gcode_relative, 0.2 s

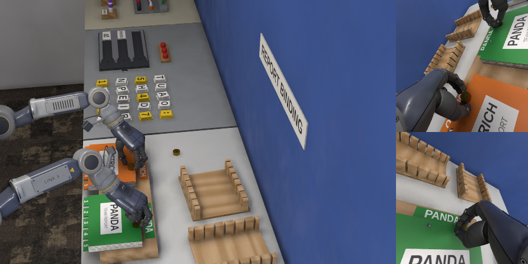R 509 -176 929, 1 2 -100, 94 -35 0, 3, tips 22 43 121, 23 54 123, 5 68 127, -10 41 57, -21 41 52. L 508 80 931, 0 -1 -100, -80 60 0, 30, tips 15 -25 124, 23 -69 125, 6 -69 125, -10 -40 66, -21 -39 60. Base. Camera 519 -1452 2135, 11 81 -58, 99 -14 0

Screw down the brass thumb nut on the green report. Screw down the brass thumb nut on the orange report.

T1 G91 G1 X0.6 Y0.6 Z-0.5 A-0.2 B-0.1 C0.0 S0.4
T1 M100 (thumb) -5.4 -14.3 8.1
T1 M100 (index) 0.7 4.2 1.4
T1 M100 (middle) 0.4 10.3 5.6
T1 M100 (ring) -0.5 0.3 -0.1
T2 G91 G1 X0.0 Y0.0 Z0.0 A0.0 B0.0 C0.0 S29.5
